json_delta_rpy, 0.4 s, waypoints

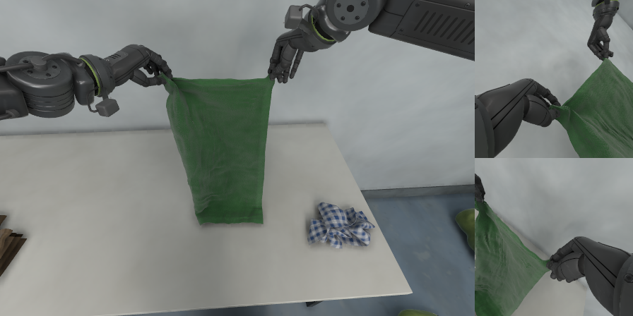R 562 -82 1269, -4 24 -97, 97 24 2, 0, tips 19 45 101, 18 53 108, 4 33 99, -11 38 102, -23 40 92. L 557 156 1268, 52 -40 -76, -64 40 -65, 0, tips 11 -38 102, 18 -51 106, 0 -49 106, -11 -42 102, -23 -44 92. Base. Head 0 49. Camera 132 0 1501, 66 0 -75, 0 -100 0

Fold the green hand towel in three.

{"right": {"position": {"x": 11.5, "y": -0.4, "z": 19.0}, "rotation": {"roll": 0.5, "pitch": -2.0, "yaw": -0.8}, "thumb": {"thumb_x": -0.1, "thumb_y": 28.1, "thumb_z": -21.8}, "index": {"index_x": -3.0, "index_y": -33.0, "index_z": -15.9}, "middle": {"middle_x": -0.2, "middle_y": 0.1, "middle_z": 0.2}, "ring": {"ring_x": 0.0, "ring_y": -0.1, "ring_z": 0.0}, "little": {"little_x": 0.1, "little_y": 0.0, "little_z": 0.0}}, "left": {"position": {"x": 11.6, "y": 1.1, "z": 18.3}, "rotation": {"roll": -3.3, "pitch": -4.0, "yaw": 12.5}, "thumb": {"thumb_x": 7.7, "thumb_y": -33.2, "thumb_z": -23.5}, "index": {"index_x": -2.0, "index_y": 23.8, "index_z": -11.6}, "middle": {"middle_x": 3.5, "middle_y": 15.3, "middle_z": -7.9}, "ring": {"ring_x": 0.1, "ring_y": -0.9, "ring_z": 0.1}, "little": {"little_x": 0.1, "little_y": 0.0, "little_z": 0.0}}}
